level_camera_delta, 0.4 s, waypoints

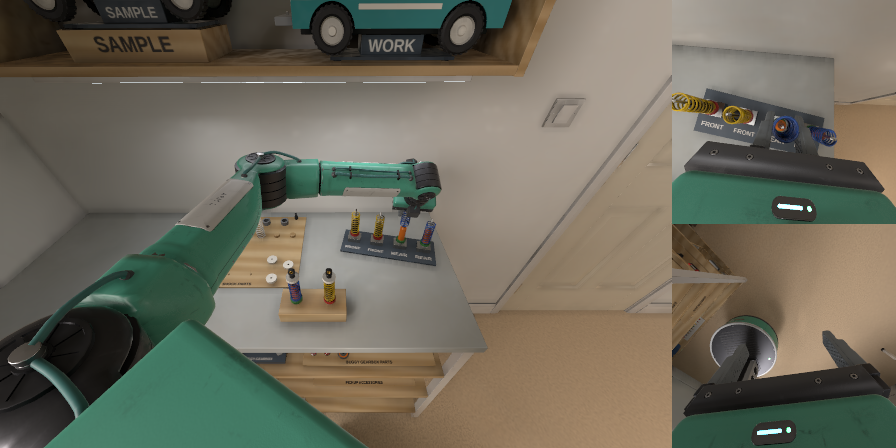R 550 511 6, 0 100 0, 86 0 -51, 110. L 222 503 621, 7 87 50, 99 0 -13, 28. Base. Head 31 41. Camera 656, 0 66 75, 100 0 0

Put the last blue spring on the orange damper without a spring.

R500500500500500500500 L500542499500501500472 B500500500 E499500
